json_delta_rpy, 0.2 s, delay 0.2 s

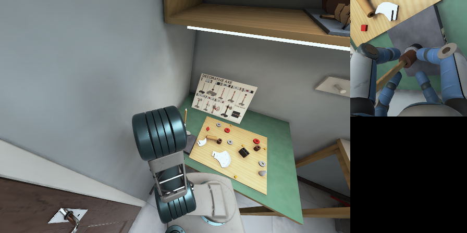R 406 123 118, 29 -37 -88, 18 93 -33, 46, tips 0 -33 158, 32 0 158, 0 33 158, -32 0 158. Base. Camera 17 163 771, 64 0 -77, 0 -100 0

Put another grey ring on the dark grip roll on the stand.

{"arm": {"position": {"x": -37.4, "y": -3.9, "z": 16.0}, "rotation": {"roll": 0.0, "pitch": 5.2, "yaw": 0.0}, "grip": 0.34}}
